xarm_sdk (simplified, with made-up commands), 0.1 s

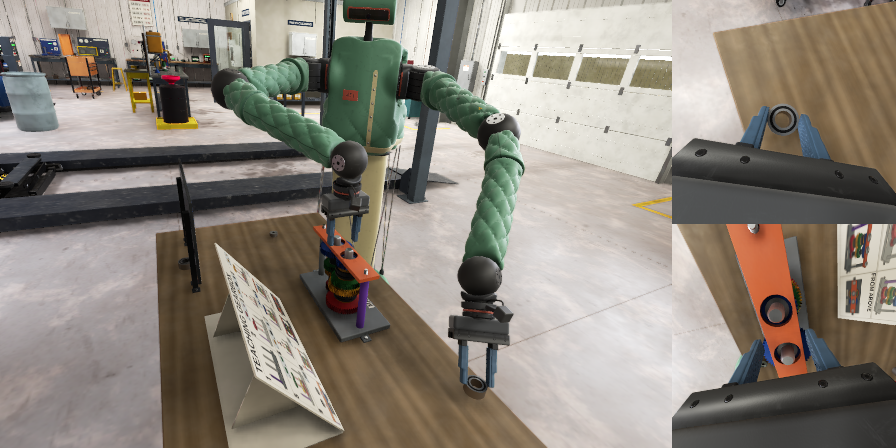R 893 50 961, 0 0 -100, 56 -83 0, 58. L 1146 372 814, 62 3 -78, 5 -100 0, 41. Base. Camera 1712 137 1395, -89 -12 -43, -16 99 6
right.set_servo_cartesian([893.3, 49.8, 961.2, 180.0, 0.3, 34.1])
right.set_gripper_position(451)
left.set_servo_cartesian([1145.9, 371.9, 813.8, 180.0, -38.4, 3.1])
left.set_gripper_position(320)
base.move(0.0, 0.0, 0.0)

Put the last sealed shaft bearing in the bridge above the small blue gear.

right.set_servo_cartesian([892.4, 25.3, 994.8, 180.0, -0.3, 36.3])
left.set_servo_cartesian([1126.9, 347.5, 855.2, 180.1, -38.2, 0.3])
left.set_gripper_position(233)
base.move(-0.1, -0.1, 0.0)
